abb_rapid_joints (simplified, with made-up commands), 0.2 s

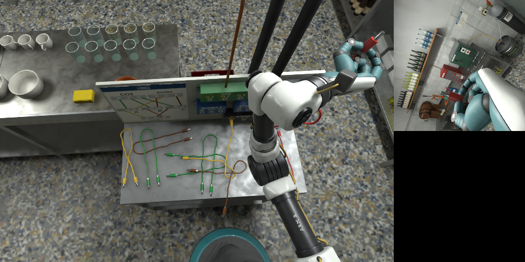R joints 77 33 85 -75 -99 125, 290 -594 1606, 24 -96 10, -92 -26 -30, 2, tips 17 35 105, 18 59 107, 7 45 63, -10 43 56, -22 42 51. Torso joints 444. Base. Camera 354 -118 2003, 22 -28 -93, -80 -60 -1
MoveAbsJ [77.4,33.4,85.0,-75.3,-98.6,124.6], v10, fine, tool0;
g_MoveTo 2.1;
Set_thumb [17.5,34.8,105.4];
Set_index [18.4,58.5,106.8];
Set_middle [6.6,45.2,62.5];
Set_ring [-9.8,42.8,55.9];
Set_little [-21.9,41.8,50.8];
Set_torso [444.3];
Set_base [0.0,0.0,0.0];

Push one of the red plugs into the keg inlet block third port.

MoveAbsJ [77.3,33.4,85.1,-75.4,-98.6,124.5], v20, fine, tool0;
g_MoveTo 0.0;
Set_thumb [20.8,56.4,92.5];
Set_index [23.2,38.6,93.0];
Set_middle [6.6,45.2,62.6];
Set_ring [-10.0,42.8,55.9];
Set_little [-21.5,41.8,50.8];
Set_base [0.0,-0.1,0.0];
